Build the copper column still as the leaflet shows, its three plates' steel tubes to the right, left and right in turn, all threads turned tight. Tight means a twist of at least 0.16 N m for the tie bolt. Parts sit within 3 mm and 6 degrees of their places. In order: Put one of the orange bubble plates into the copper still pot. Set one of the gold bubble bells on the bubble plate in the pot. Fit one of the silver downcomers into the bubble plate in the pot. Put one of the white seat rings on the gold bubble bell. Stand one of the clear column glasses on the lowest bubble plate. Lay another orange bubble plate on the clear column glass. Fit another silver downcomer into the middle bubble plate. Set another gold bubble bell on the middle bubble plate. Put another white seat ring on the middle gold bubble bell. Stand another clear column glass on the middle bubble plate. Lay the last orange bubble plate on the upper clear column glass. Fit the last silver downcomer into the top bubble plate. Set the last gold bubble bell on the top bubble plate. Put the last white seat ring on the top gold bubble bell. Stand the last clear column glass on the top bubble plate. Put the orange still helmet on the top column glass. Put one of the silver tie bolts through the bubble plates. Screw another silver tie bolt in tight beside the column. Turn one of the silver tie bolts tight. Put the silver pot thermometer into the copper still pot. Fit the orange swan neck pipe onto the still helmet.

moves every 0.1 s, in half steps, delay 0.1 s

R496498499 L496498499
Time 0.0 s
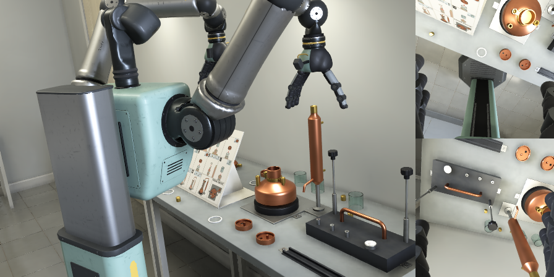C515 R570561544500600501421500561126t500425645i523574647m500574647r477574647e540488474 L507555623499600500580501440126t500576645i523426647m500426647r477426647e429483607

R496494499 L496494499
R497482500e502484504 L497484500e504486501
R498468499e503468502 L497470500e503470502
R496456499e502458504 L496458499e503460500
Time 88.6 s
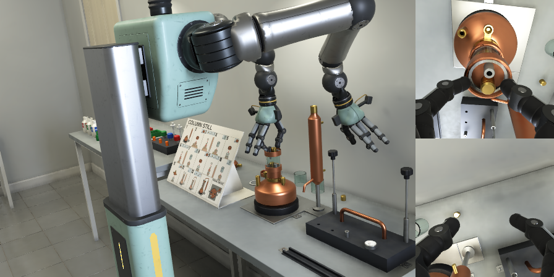C515 R617609599536593510534497406057t500462645i523603629m500536647r477602630e590502529 L544611615501600500583499555039t500530645i523408637m500473646r477406636e508506669

R498428503 L497498501t500511500i500493495m500489500r500494495
R492422512 L497484501t500504500i500497498m500496500
R487422520 L499468502
R477444535 L498460511
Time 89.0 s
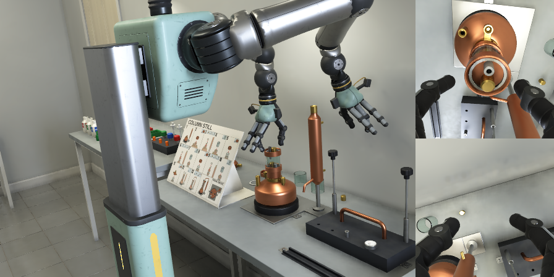C515 R617594600536593511534497406057t500462645i523603629m500536647r477602630e589495527 L544609615501600501583499555067t500543645i523398630m500458646r477398629e508505670

R466468552 L501460524i500499499
R451486571 L504460553
R441498586 L506462578498500499500
R436510594e469512602 L505460599
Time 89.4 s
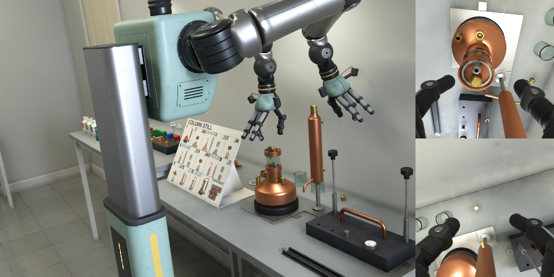C515 R609588613536593510534497406057t500462645i523603629m500536647r477602629e586491537 L545600623501600501583499555068t500543645i523398630m500458646r477398629e503500673

R434522598e463520605 L500460613
R440542585e462536597 L495462617
R452562569e465546582 L489468615
R466584552e471560567 L489482615
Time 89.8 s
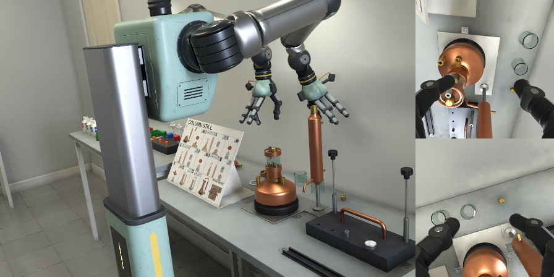C515 R596595633536593510534497406057t500462645i523603629m500536647r477602630e579495558 L545592648501600499583499555068t500543645i523399630m500458646r477398629e489495684

R475602538e474578557 L491498619
R481612526e478586545 L495524614
R487614516e480582535 L497546606
R492616509 L501566597503502499500
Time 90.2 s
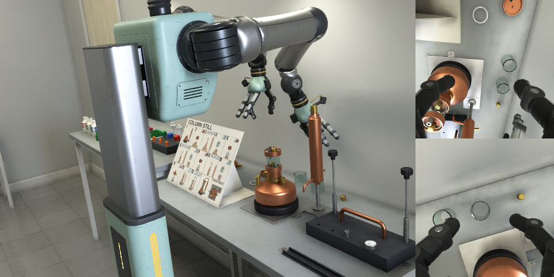C515 R591618642536593510534497406057t500462645i523603629m500536647r477602630e573510571 L544594674501600499583500555068t500543645i523399630m500458646r477398629e477495691

R494610506e478590519 L505580587501508498500e511538505
R496592502e479588510 L507590574501522498500
R498574496 L507596559503538499500
R498554496 L506606549502548501500e537572491
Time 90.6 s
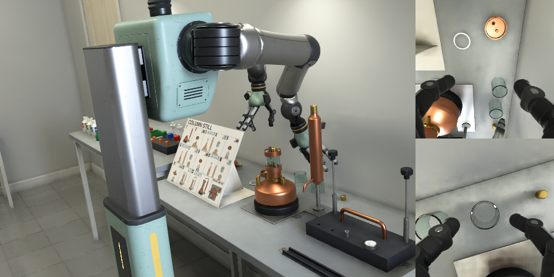C515 R590641643536593510534496406057t500462645i523603629m500536647r477602630e568529575 L545614693501600499589500545068t500543645i523399630m500458646r477398629e478503693

R499532497 L508608539502552501500e539588485
R499516497 L503614528503554499500e539590480
L502612518503552499500e538586472
L503596509503540499500e538580468
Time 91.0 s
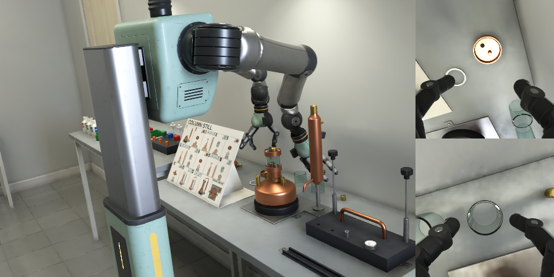C515 R590648643536593510534497406057t500462645i523603629m500536647r477602630e565536576 L546638701499600499600501507068t500543645i523399630m500458646r477398629e485520690

L500582500502528501500e532572466
L502556497501514498500
L499534497501506498500
L499516497
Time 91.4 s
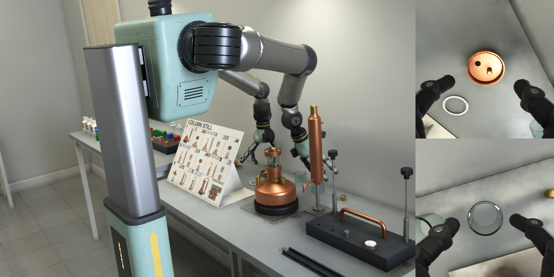C515 R590648643536593510534497406057t500462645i523603629m500536647r477602630e565535576 L546654703498600500599501489068t500543645i523399630m500458646r477398629e491534684

L499504497
L498498496
hold
hold
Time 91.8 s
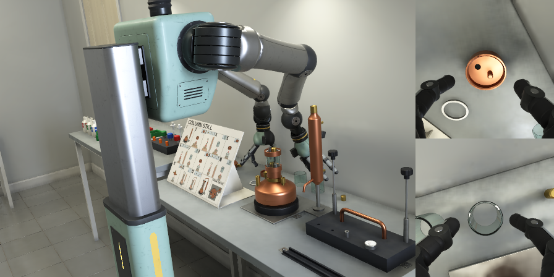C515 R590648643536593510534497406057t500462645i523603629m500536647r477602629e565535576 L546656703499600500599501488068t500543645i523399630m500458646r477398629e491536683

hold
hold
R499498494 L501496496
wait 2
L498496496
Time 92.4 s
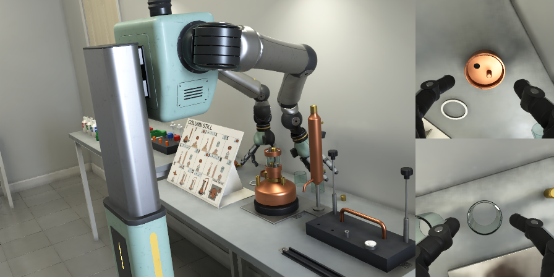C515 R590648643536593510534497406057t500462645i523603629m500536647r477602629e566535576 L546656702499600500599501488068t500543645i523399630m500458646r477398629e491535683

hold
hold
R502514497e493524496
R504532498502502501500e487542498
R501548496e476548504
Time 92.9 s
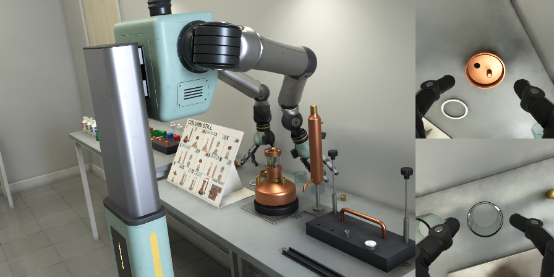C515 R590650643536593510534497406057t500462645i523603629m500536647r477602630e565537576 L546655702499600500599501489068t500543645i523399630m500458646r477398629e491535683

R498550499e471550505
R498538499e475544502
R499524497e483532501
hold
